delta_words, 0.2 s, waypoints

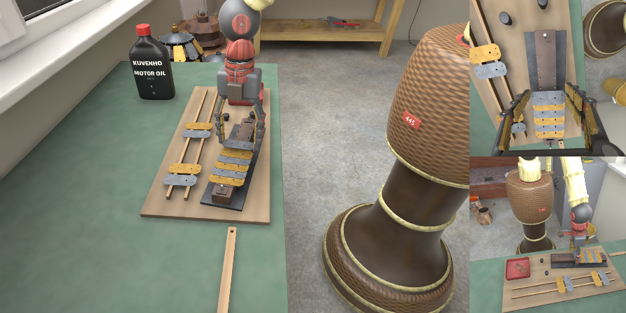R 2 435 578, -1 100 -6, 97 0 -24, 79. Camera 504, -1 65 76, 100 2 0

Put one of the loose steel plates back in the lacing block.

R right 1 down 4 near 1 close 4
